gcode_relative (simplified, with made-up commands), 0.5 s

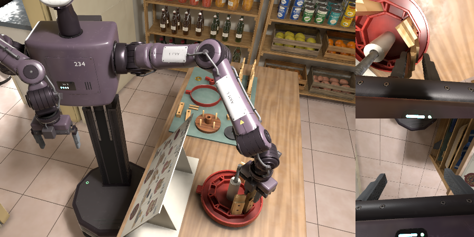R 321 -35 1097, 0 0 -100, 0 100 0, 110. L 463 618 994, 0 0 -100, 80 60 0, 29. Base. Camera 979 338 1856, -72 3 -70, 2 100 2

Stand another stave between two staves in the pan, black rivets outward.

T1 G91 G1 X0.1 Y-0.3 Z0.0
T2 G91 G1 X-37.8 Y9.8 Z46.4 A0.1 B0.1 C2.4 S29.0
